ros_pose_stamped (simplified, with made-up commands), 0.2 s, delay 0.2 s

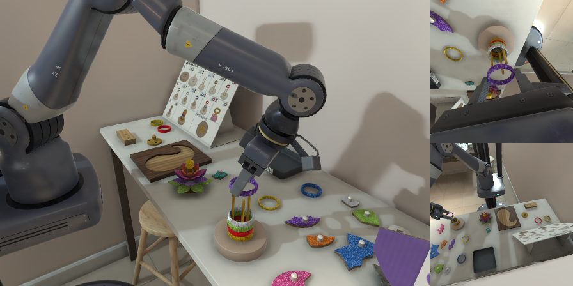R 423 -298 963, -21 36 -91, -87 -50 0, 58. Base. Camera 127 -690 1286, 45 78 -44, 86 -50 0
pose: {position: {x: 0.4227, y: -0.2980, z: 0.9625}, orientation: {x: -0.846, y: 0.490, z: 0.183, w: 0.105}}
gripper: {position: 0.0576}
base: {forward: 0.0000, left: 0.0000, turn_left: 0.000}

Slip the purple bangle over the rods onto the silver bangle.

pose: {position: {x: 0.4210, y: -0.2976, z: 0.9561}, orientation: {x: -0.846, y: 0.490, z: 0.183, w: 0.105}}
gripper: {position: 0.0528}
base: {forward: -0.0001, left: -0.0001, turn_left: 0.000}
